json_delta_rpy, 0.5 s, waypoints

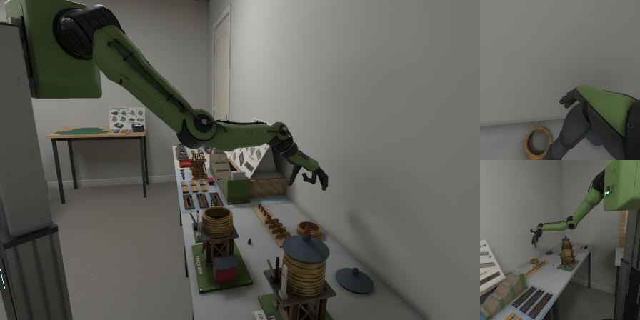R 591 -541 203, 21 3 -98, 35 -94 5, 96, tips 15 -12 123, 24 106 124, 6 106 125, -10 40 66. Base. Camera -264 -889 524, 77 59 -26, 61 -79 3

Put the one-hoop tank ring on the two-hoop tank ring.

{"arm": {"position": {"x": 23.9, "y": -15.4, "z": 6.3}, "rotation": {"roll": 3.0, "pitch": -1.7, "yaw": -3.4}, "thumb": {"thumb_x": 0.0, "thumb_y": -0.1, "thumb_z": 0.3}, "index": {"index_x": -0.1, "index_y": 0.1, "index_z": 0.2}, "middle": {"middle_x": -0.1, "middle_y": -0.3, "middle_z": -0.1}, "ring": {"ring_x": 0.0, "ring_y": 0.0, "ring_z": -0.7}}}
